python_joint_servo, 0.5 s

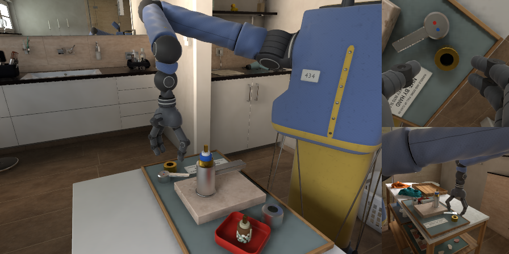R joints 125 58 -133 130 -70 7 -122, 567 -360 831, -1 0 -100, 15 -99 0, 75, tips 0 -49 176, 15 48 178, -15 48 178. Torso joints 565. Camera 1077 259 1231, -66 -66 -35, -70 71 -1
arm.servo_j([2.183, 1.009, -2.313, 2.268, -1.221, 0.115, -2.137])
arm.gripper.move(0.075)
arm.move_thumb(0.000, -0.049, 0.176)
arm.move_index(0.015, 0.048, 0.178)
arm.move_middle(-0.015, 0.048, 0.178)
torso.move(0.565)

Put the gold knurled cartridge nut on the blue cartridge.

arm.servo_j([2.109, 1.018, -2.282, 2.259, -1.218, 0.066, -2.143])
arm.gripper.move(0.063)
arm.move_thumb(0.000, -0.043, 0.176)
arm.move_index(0.015, 0.041, 0.178)
arm.move_middle(-0.015, 0.041, 0.178)
